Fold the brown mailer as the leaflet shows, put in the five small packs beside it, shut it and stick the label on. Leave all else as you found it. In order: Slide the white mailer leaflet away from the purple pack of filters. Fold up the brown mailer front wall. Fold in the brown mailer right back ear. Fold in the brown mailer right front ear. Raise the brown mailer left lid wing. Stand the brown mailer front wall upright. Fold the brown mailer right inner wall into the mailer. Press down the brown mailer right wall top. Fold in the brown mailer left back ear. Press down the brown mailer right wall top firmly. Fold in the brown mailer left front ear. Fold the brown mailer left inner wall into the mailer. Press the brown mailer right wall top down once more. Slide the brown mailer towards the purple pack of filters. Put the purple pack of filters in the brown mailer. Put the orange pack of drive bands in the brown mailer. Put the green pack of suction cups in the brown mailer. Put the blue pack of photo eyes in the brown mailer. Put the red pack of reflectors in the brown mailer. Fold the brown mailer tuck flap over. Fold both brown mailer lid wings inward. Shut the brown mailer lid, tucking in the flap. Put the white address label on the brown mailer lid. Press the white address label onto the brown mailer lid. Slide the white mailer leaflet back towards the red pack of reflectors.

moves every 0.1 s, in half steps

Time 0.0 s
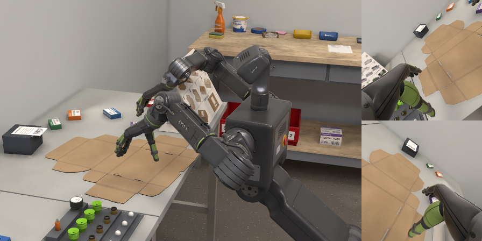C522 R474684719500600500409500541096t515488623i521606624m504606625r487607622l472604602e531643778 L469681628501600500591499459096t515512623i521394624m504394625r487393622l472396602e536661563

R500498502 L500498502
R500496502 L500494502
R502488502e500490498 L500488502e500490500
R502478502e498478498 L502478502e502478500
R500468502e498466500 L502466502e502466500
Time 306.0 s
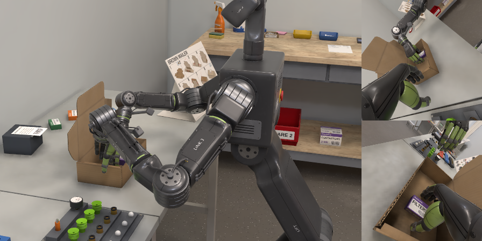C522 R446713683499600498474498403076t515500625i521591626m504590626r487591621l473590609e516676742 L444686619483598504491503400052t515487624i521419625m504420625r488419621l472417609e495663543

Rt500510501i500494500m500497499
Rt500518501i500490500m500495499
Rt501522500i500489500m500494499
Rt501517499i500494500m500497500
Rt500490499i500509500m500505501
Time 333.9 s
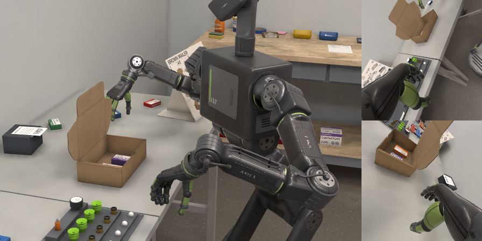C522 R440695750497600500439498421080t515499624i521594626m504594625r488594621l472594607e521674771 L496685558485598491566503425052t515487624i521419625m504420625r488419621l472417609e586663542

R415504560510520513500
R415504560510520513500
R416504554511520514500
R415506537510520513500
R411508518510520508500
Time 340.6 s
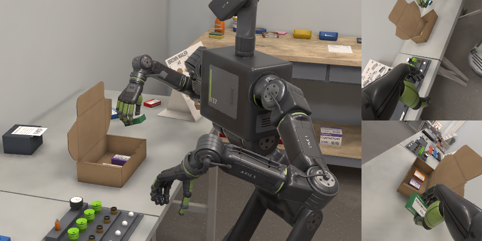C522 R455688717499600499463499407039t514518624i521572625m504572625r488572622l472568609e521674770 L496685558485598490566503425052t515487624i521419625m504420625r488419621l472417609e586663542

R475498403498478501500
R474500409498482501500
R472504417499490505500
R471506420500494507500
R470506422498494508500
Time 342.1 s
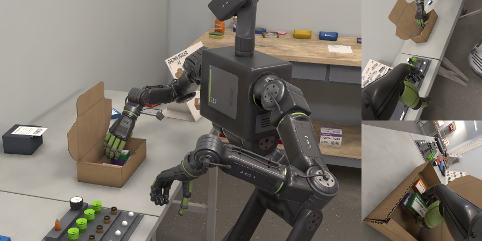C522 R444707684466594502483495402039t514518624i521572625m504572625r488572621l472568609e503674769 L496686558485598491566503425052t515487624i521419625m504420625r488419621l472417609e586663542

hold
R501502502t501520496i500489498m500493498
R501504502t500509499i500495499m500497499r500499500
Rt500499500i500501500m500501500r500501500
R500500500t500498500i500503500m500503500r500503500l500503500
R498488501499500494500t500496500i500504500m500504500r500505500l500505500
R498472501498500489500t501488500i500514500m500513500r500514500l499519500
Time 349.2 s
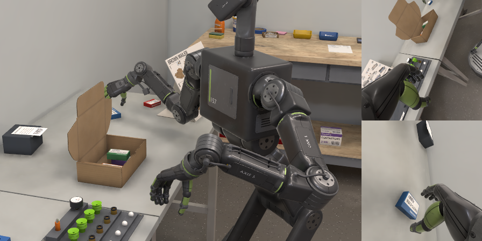C522 R424705807470586541414494449083t515498624i521595626m504596626r487596622l472597606e506690753 L496685558485598490566503425052t515487624i521419625m504420625r488419621l472417609e586663542

R501496497
R501498497t500505500i500496500m500495500r500495500
R501506497
R499516498t500505500r500495500
R499538498t500505500i500496500m500495500r500495500
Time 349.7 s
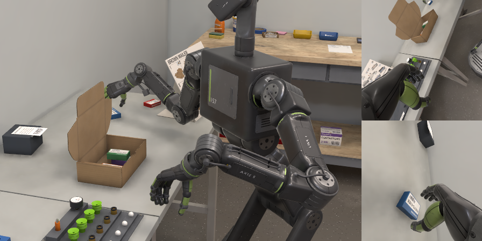C522 R424706807470586542414494449074t515502624i521592626m504592626r487592622l472597606e506691752 L496686558485598490566503425052t515487624i521419625m504420625r488419621l472417609e586663542

R499552498t500505500m500495500r500495500
R501538497t500505500i500497500m500495500r500495500
R502512499t500505500i500497500m500495500r500495500l500503499
Ri500496500m500495500r500495500
R502500499500498500500t501505500m500495500r500495500l500503499
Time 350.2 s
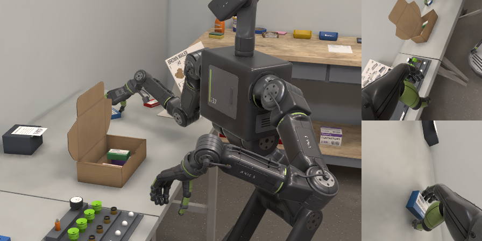C522 R424714807470586542414494449062t514508624i521586626m504584626r487584622l472599605e507692750 L496686558485598491566503425052t515487624i521419625m504420625r488419621l472417609e586663542

Ri500496500m500495500r500495500
Rt501505500i500496500m500495500r500495500
Ri500496500m500495500r500495500
Rt502504500i500496500m500494500r500495500
Rt501504500i500495500m500494500r500495500
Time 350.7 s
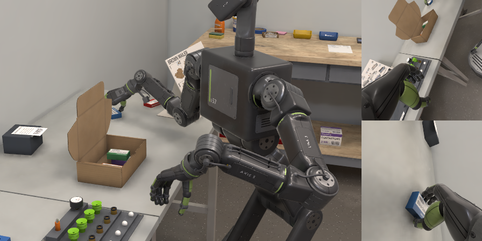C522 R424714806469586542414494449052t514512624i521581626m504577626r488576622l473599605e507692751 L496686558485598491566503425052t515487624i521419625m504420625r488419621l472417609e586663542

Rt501504500m500499499r500495500
Rt501499500i500495499m500500499r500495500
Ri500494499r500495500
Ri500495500r500495500
Rt501501500i500501500r500501500l500499500
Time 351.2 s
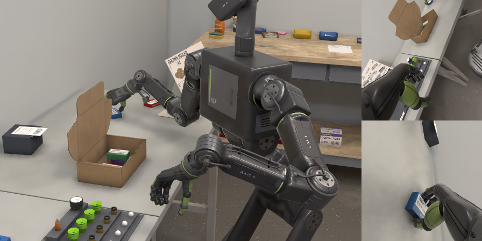C522 R424714806469586541414494449049t514511624i521574625m504576625r488569622l472599605e507692751 L496686558485598491566503425052t515487624i521419625m504420625r488419621l472417609e586663542

Rt502511500i500498500m500498500
Rt502519498i500494499m500496499l500498501
R500494500t503523497i500489498m500495499r500498499l499498501
R500470500m500494499l499498501
R499444494t502521496i500486497m500491498l500499500
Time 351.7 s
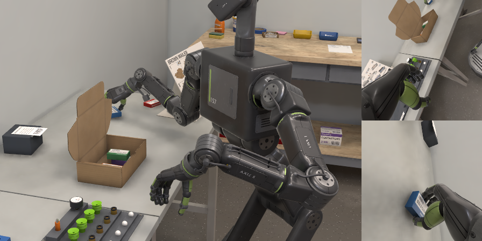C522 R424710807469586541414494449045t516515624i521575625m504575625r488571621l472594608e507692751 L496686558485598490566503425052t515487624i521419625m504420625r488419621l472417609e586663542

R502444464496492498500t500521496l500499500
R504460432491484493500m500492498l500498501
R505468418489480490500l500498501e499504494
R506468415489480490500
R505470414488480491500
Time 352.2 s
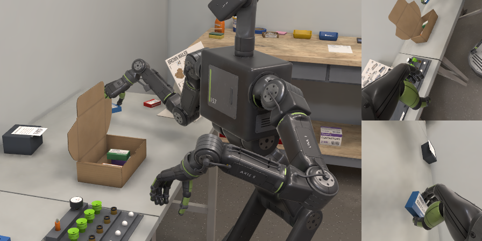C522 R425701790470590532422496438045t515515624i521574625m504575625r488571621l472590609e507692751 L496686558485598490566503425052t515487624i521419625m504420625r488419621l472417609e586663542

R506472415487480489500
R519474419485482486500
R534476424485484483500e511496510
R540478425484486481500t499522496i500487498e532486527
R542480426483486480500e545472545
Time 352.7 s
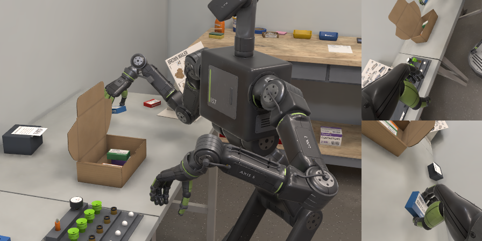C522 R432695768479596516432497427045t515515624i521574625m504575625r488571621l473590609e510690754 L496686558485598491566503425052t515487624i521419625m504420625r488419621l472417609e586663542

R542480426483486480500e548462550
R542480426483486480500e544456551
R541480424483486480500e533458543
R541482424483486480500e526462536
R538484426490484487500e521476520
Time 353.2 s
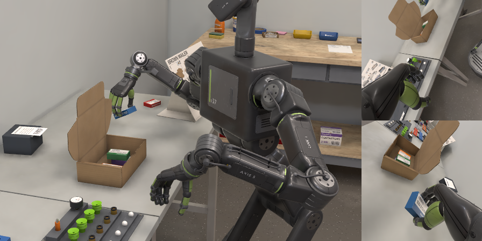C522 R445690746498600500442499418045t514515624i521574625m504575625r488571621l473590609e520680766 L496686558485598491566503425052t515487624i521419625m504420625r488419621l472417609e586664542

R535488430495484496500
R535488430497484499500
R536488432499486498500
R537488434499486498500
R532490432498484501500
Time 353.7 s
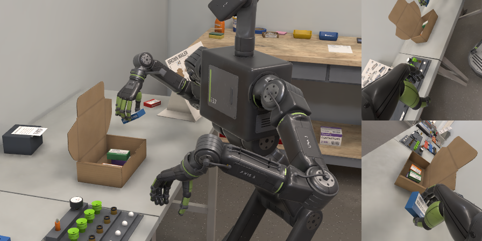C522 R455687728499600499455499411045t514515624i521574625m504575625r488571621l473590609e523680766 L496686558485598491566503425052t515487624i521419625m504420625r488419621l472417609e586663542

R510494422498480501500
R488496409500478500500
R476498405499478498500
R475498403498478501500
R473498407499486503500
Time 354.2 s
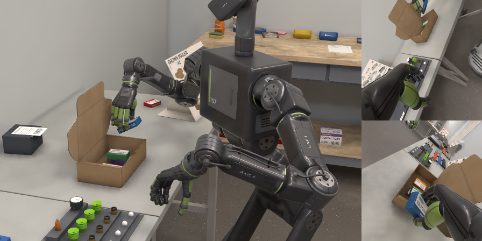C522 R452687703500600499473499404045t514515624i521574625m504575625r488571621l473590609e508677767 L496686558485598490566503425052t515487624i521419625m504420625r488419621l472417609e586663542

R470498411500496504500
R471500412499500505500
R471500412498502508500e423486480
R470500413e421490468
R468500414499500505500e421498456
